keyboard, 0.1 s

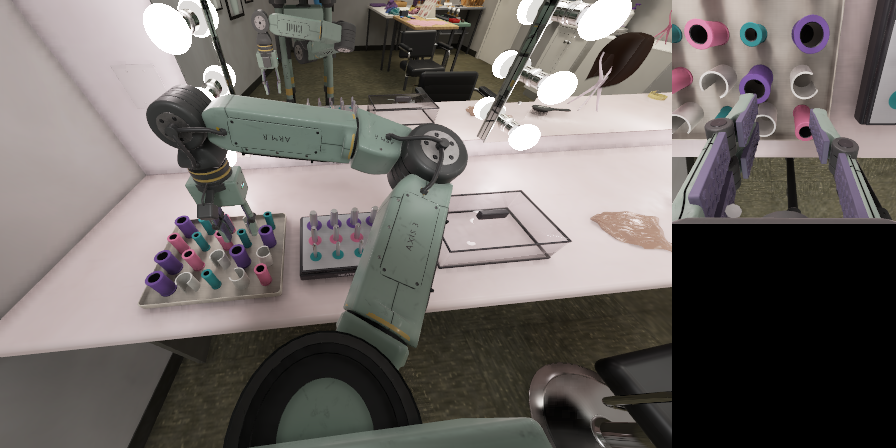R -215 385 323, 0 100 -1, 100 0 10, 44. Base. Head -6 49. Camera 535, 0 75 66, 100 0 0

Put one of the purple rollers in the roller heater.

> d6 f10 w16 x1
